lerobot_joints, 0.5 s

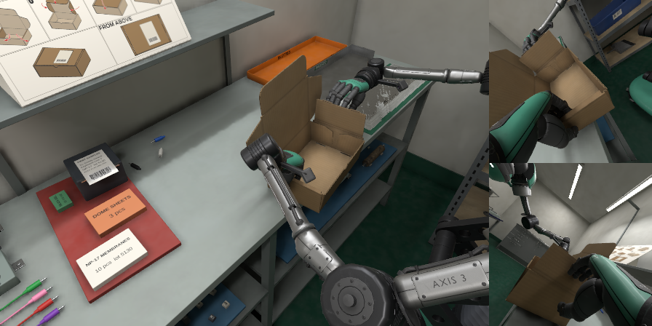R joints 27 51 -27 77 143 -75 -97, 472 -217 910, 11 75 -66, 10 65 75, 55, tips 14 12 124, 21 81 125, 4 82 125, -12 83 122, -28 84 109. L joints 49 28 -48 82 81 -75 -60, 494 50 840, 1 -4 -100, 6 100 -4, 5, tips 15 -36 124, 22 -56 125, 4 -57 124, -12 -59 121, -28 -56 109. Torso joints 270. Base. Camera 242 602 1470, 43 -61 -67, -83 -55 -3
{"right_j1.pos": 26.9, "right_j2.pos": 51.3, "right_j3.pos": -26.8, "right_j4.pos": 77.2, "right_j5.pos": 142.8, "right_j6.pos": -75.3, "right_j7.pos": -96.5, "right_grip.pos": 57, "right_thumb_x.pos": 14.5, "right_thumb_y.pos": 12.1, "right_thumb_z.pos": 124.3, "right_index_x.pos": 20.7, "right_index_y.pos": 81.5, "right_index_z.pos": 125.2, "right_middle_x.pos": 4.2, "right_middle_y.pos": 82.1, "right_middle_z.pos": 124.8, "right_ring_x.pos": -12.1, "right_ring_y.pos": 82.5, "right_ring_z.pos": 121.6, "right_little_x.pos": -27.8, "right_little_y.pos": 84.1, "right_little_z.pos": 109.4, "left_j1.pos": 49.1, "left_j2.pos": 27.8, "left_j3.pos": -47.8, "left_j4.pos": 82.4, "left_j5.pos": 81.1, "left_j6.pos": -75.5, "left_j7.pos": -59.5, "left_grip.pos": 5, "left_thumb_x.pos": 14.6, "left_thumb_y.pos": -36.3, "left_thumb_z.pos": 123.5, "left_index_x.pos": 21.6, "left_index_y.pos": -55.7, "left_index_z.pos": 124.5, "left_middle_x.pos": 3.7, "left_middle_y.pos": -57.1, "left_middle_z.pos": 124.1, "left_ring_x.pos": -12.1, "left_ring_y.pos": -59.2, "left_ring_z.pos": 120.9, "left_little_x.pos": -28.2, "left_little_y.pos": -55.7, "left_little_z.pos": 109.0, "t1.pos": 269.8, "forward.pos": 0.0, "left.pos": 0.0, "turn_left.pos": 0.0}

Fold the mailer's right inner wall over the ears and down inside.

{"right_j1.pos": 28.3, "right_j2.pos": 49.1, "right_j3.pos": -30.9, "right_j4.pos": 81.6, "right_j5.pos": 135.0, "right_j6.pos": -68.0, "right_j7.pos": -93.0, "right_grip.pos": 58, "right_thumb_x.pos": 14.6, "right_thumb_y.pos": 11.9, "right_thumb_z.pos": 124.3, "right_index_x.pos": 20.8, "right_index_y.pos": 82.2, "right_index_z.pos": 125.2, "right_middle_x.pos": 4.3, "right_middle_y.pos": 82.3, "right_middle_z.pos": 125.7, "right_ring_x.pos": -12.1, "right_ring_y.pos": 82.4, "right_ring_z.pos": 121.6, "right_little_x.pos": -27.8, "right_little_y.pos": 84.2, "right_little_z.pos": 109.3, "left_j1.pos": 49.0, "left_j2.pos": 27.6, "left_j3.pos": -48.0, "left_j4.pos": 81.7, "left_j5.pos": 80.8, "left_j6.pos": -75.3, "left_j7.pos": -59.8, "left_grip.pos": 0, "left_thumb_x.pos": 14.4, "left_thumb_y.pos": -47.6, "left_thumb_z.pos": 119.3, "left_index_x.pos": 20.2, "left_index_y.pos": -47.3, "left_index_z.pos": 121.4, "left_middle_x.pos": 3.8, "left_middle_y.pos": -54.9, "left_middle_z.pos": 123.4, "left_ring_x.pos": -12.1, "left_ring_y.pos": -59.1, "left_ring_z.pos": 120.9, "left_little_x.pos": -27.9, "left_little_y.pos": -54.2, "left_little_z.pos": 108.6, "t1.pos": 269.6, "forward.pos": 0.0, "left.pos": -0.1, "turn_left.pos": 0.0}
